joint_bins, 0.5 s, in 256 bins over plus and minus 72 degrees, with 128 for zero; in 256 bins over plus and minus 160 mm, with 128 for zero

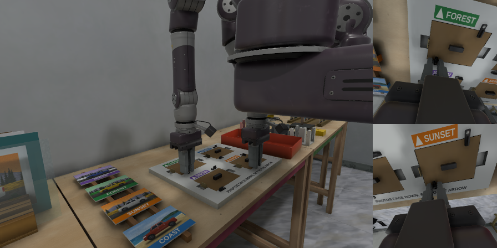R joints -24 44 47 114 0 -24 24, 234 -113 34, -1 0 -100, 0 -100 0, 15. L joints -21 60 14 107 0 0 20, 370 72 33, -1 0 -100, 0 -100 0, 15. Torso joints 766. Base. Camera -60 475 300, 71 -67 -20, -69 -72 -3

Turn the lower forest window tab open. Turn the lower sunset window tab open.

126 128 129 127 129 129 53 0 128 123 138 122 166 129 163 1 128 128 128 128
